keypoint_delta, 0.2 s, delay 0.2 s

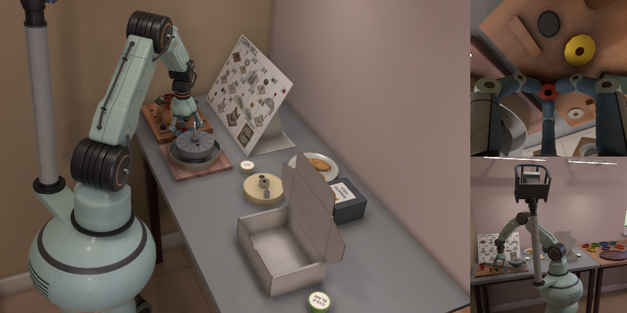R -149 1058 1547, 0 100 1, 64 -1 77, 23, tips 0 -20 132, 16 9 132, -17 9 132. Base. Camera 1082, 2 60 80, 100 -3 0

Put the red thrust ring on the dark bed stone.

R500487500510500512491500489t500503499i495498497m505498497
